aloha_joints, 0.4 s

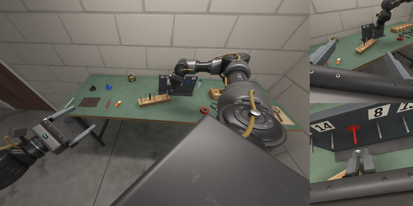R joints 82 72 -97 102 -63 -43 -22, 528 -599 113, 45 -44 -78, -70 -71 0, 11. L joints 34 23 -19 129 -62 -12 -125, 470 17 304, 29 -95 -12, -92 -25 -29, 110. Torso joints 767. Camera 111 -52 642, 51 -44 -74, -65 -76 0
[0.597, 0.407, -0.340, 2.246, -1.077, -0.204, -2.186, 1.00, 1.431, 1.258, -1.693, 1.784, -1.094, -0.747, -0.375, 0.10, 0.767]

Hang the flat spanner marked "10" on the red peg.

[0.597, 0.407, -0.340, 2.245, -1.077, -0.203, -2.186, 1.00, 1.430, 1.245, -1.691, 1.756, -1.091, -0.740, -0.382, 0.00, 0.767]
